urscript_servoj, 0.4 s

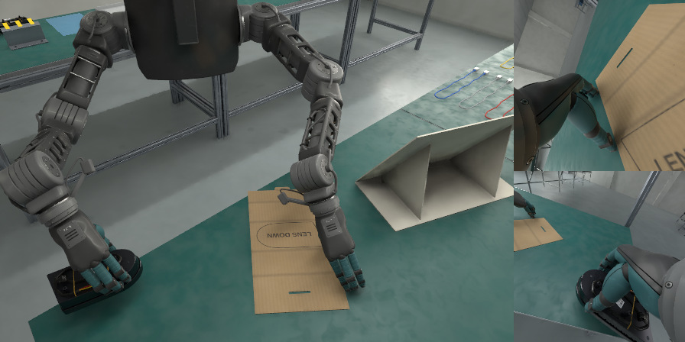R joints 63 20 -27 55 55 -75 -4, 740 -209 899, -10 26 -96, 94 34 0, 68, tips 15 2 125, 21 83 126, 4 86 126, -12 84 122. L joints 76 23 -82 52 40 -58 26, 781 259 812, 7 40 -91, -99 13 -2, 96, tips 15 12 123, 21 -103 125, 4 -106 125, -13 -107 122. Torso joints 230. Base. Camera 1188 -41 1492, -73 18 -66, 23 97 1
servoj([1.0969, 0.3506, -0.4714, 0.9524, 0.9663, -1.3149, -0.0747]) # right
rq_move(75) # right
set_thumb([0.015, 0.002, 0.125]) # right
set_index([0.021, 0.083, 0.126]) # right
set_middle([0.004, 0.086, 0.126]) # right
set_ring([-0.012, 0.084, 0.122]) # right
servoj([1.3326, 0.4003, -1.4314, 0.9008, 0.7048, -1.0091, 0.4554]) # left
rq_move(0) # left
set_thumb([0.015, 0.012, 0.123]) # left
set_index([0.021, -0.103, 0.125]) # left
set_middle([0.004, -0.106, 0.125]) # left
set_ring([-0.013, -0.107, 0.122]) # left
set_torso([0.230])
set_base([0.000, 0.000, 0.0000])

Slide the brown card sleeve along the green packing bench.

servoj([1.0962, 0.3535, -0.4717, 0.9571, 0.9657, -1.3179, -0.0735]) # right
rq_move(115) # right
set_thumb([0.015, 0.031, 0.124]) # right
set_index([0.020, 0.067, 0.124]) # right
set_middle([0.004, 0.075, 0.124]) # right
set_ring([-0.013, 0.079, 0.121]) # right
servoj([1.3133, 0.3331, -1.4059, 0.9083, 0.7804, -0.8953, 0.2323]) # left
set_thumb([0.020, 0.009, 0.124]) # left
set_index([0.024, -0.107, 0.124]) # left
set_base([0.000, 0.000, 0.0002])
